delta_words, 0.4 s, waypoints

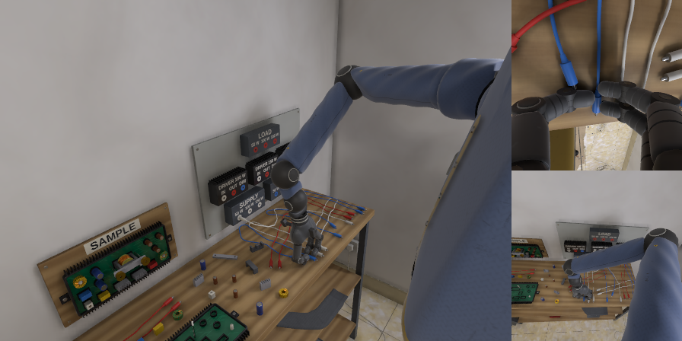R 151 744 887, 19 98 11, 66 -21 73, 4, tips 0 -14 158, 15 11 160, -15 15 160. Base. Camera 750, -2 40 92, 100 6 0

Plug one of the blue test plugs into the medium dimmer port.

R up 5 tipaway 0 close 4t500502499i500497500m500496499
